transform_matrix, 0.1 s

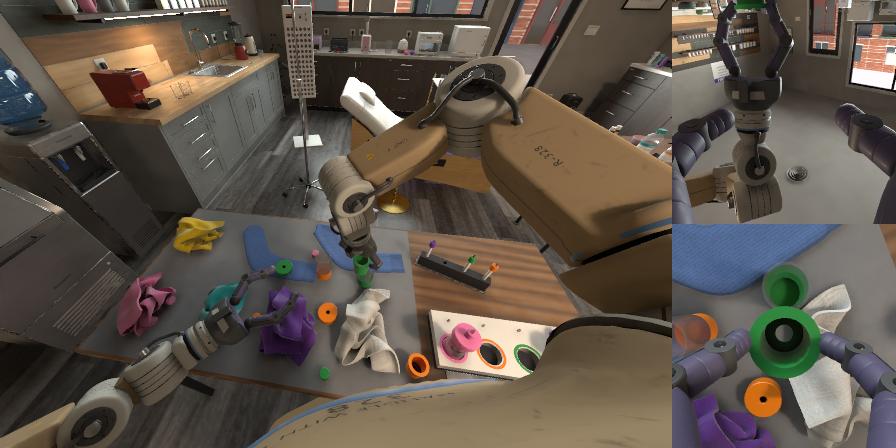R 385 -215 1014, 16 -26 -95, -85 -52 0, 43, tips 0 -29 146, 0 30 146. L 350 4 1081, 36 -93 0, 93 36 0, 69, tips 0 43 146, 0 -42 147. Base. Head -22 46. Camera 79 -9 1514, 65 -27 -71, -38 -93 1
right matrix: 0.493 -0.854 0.163 0.385 -0.812 -0.520 -0.265 -0.215 0.311 -0.002 -0.951 1.014; gripper: 0.043; thumb: 0.000 -0.029 0.146; index: 0.000 0.030 0.146
left matrix: 0.002 0.935 0.356 0.350 0.002 0.356 -0.935 0.004 -1.000 0.002 -0.002 1.081; gripper: 0.069; thumb: 0.000 0.043 0.146; index: 0.000 -0.042 0.147
base: 0.000 0.000 0.000
head: -0.385 0.801

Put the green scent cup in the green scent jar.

right matrix: 0.494 -0.854 0.164 0.387 -0.812 -0.520 -0.265 -0.218 0.312 -0.002 -0.950 1.013; gripper: 0.028; thumb: 0.000 -0.014 0.142; index: 0.000 0.006 0.139
left matrix: 0.003 0.935 0.356 0.350 0.003 0.356 -0.935 0.004 -1.000 0.004 -0.001 1.081; index: 0.000 -0.043 0.146
